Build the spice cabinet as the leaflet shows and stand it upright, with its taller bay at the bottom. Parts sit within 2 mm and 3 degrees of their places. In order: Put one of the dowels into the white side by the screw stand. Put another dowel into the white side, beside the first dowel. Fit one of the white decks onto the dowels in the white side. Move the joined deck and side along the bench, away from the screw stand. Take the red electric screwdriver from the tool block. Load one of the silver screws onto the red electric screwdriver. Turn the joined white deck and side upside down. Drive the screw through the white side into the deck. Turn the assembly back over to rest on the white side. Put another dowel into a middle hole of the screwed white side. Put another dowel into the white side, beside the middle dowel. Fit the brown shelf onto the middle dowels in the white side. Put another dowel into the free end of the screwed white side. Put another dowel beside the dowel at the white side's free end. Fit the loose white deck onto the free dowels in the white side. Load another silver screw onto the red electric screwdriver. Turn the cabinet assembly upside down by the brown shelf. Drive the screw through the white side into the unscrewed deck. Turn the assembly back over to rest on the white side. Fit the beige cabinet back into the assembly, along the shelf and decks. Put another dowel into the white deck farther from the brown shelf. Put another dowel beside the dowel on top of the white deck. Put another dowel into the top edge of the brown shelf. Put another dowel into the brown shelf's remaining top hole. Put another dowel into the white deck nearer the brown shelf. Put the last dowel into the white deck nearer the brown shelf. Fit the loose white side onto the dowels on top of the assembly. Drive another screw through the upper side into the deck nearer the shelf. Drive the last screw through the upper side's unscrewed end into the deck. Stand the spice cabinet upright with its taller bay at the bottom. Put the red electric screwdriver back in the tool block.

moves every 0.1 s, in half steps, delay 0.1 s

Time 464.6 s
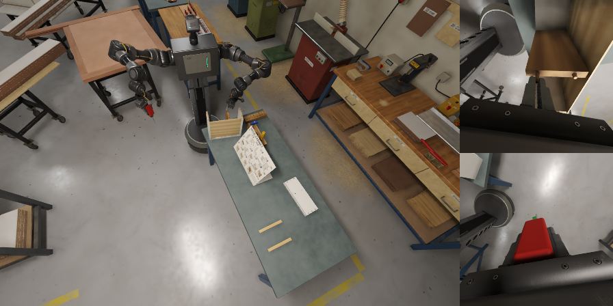C561 R364767477500600499453499412042e331691530 L503821533466594501495500400006e573743569

L500520500
L502520501
L502522501
L502522501
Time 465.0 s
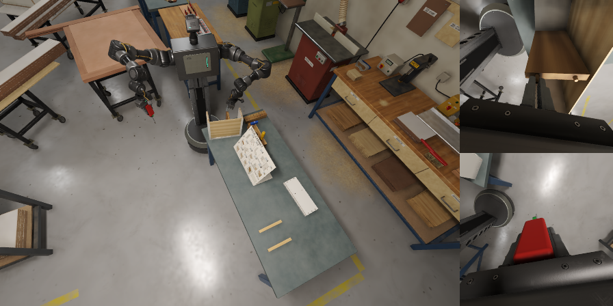C561 R364767477500600499453499412042e331691530 L503824533466594501495499400006e573744569

L500524500
L502526501
L502526501
L501500498500500500500
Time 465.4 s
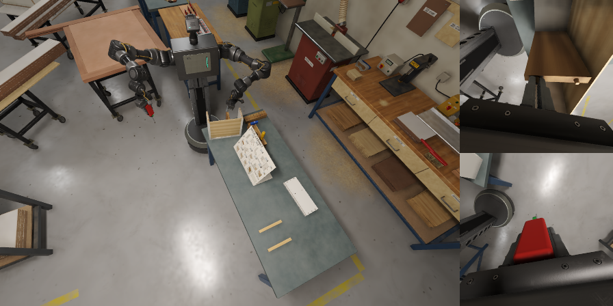C561 R364767477500600499453499412042e331691530 L503825533466594501495499400006e573745569

hold
L501502498500500500500
hold
hold
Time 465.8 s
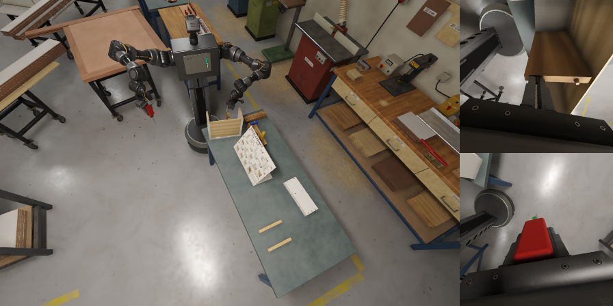C561 R364767477500600499453499412042e331691530 L503825533466594502495500400006e573745569

hold
L502502501
L502502501501500498510
L502502501501500498508
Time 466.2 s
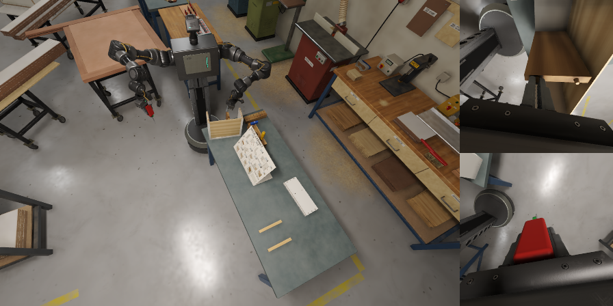C561 R364767477500600499453499412042e331691530 L503824533466594501495500400006e573745569

hold
hold
L499498502
L499486502
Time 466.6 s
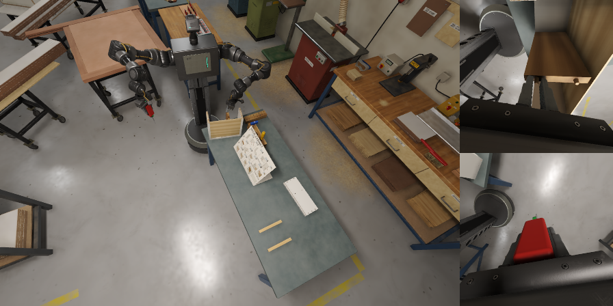C561 R364767477500600499453499412042e331691530 L503824533467594502495500400014e573745568

L500472500
L504474499
L506488502
hold
